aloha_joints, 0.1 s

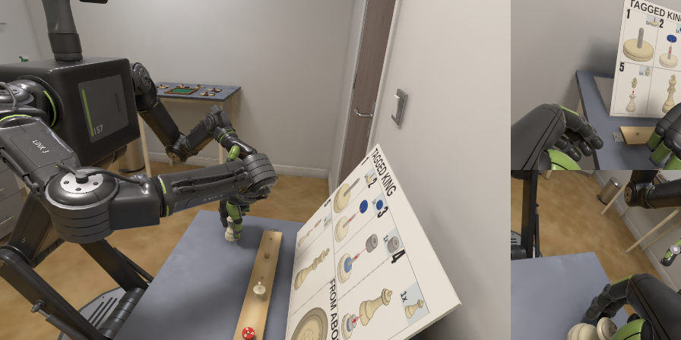R joints 73 30 -81 77 113 -82 -85, 460 -89 31, 0 1 -100, -60 80 1, 36, tips 15 21 124, 24 73 126, 6 73 126, -10 40 66, -22 40 59. L joints 13 25 -18 127 40 -66 60, 448 58 96, 7 -78 -62, -100 -9 0, 42, tips 15 -19 124, 21 -75 125, 4 -75 125, -12 -76 122, -28 -78 109. Torso joints 414. Base. Camera 627 -681 481, -17 89 -43, 98 20 2
[0.229, 0.435, -0.313, 2.210, 0.693, -1.161, 1.055, 0.43, 0.015, -0.019, 0.124, 0.021, -0.075, 0.125, 0.004, -0.075, 0.125, -0.012, -0.076, 0.122, -0.028, -0.078, 0.109, 1.280, 0.524, -1.407, 1.337, 1.969, -1.436, -1.479, 0.38, 0.015, 0.021, 0.124, 0.024, 0.073, 0.126, 0.006, 0.073, 0.126, -0.010, 0.040, 0.066, -0.022, 0.040, 0.059, 0.414, 0.000, 0.000, 0.000]

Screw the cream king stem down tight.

[0.229, 0.435, -0.312, 2.212, 0.694, -1.163, 1.057, 0.44, 0.015, -0.018, 0.124, 0.021, -0.076, 0.125, 0.004, -0.075, 0.125, -0.012, -0.077, 0.122, -0.028, -0.077, 0.109, 1.335, 0.368, -1.468, 1.155, 1.975, -1.695, -1.880, 0.38, 0.015, 0.021, 0.124, 0.024, 0.073, 0.126, 0.006, 0.073, 0.126, -0.010, 0.040, 0.065, -0.022, 0.040, 0.059, 0.413, 0.000, 0.000, 0.000]
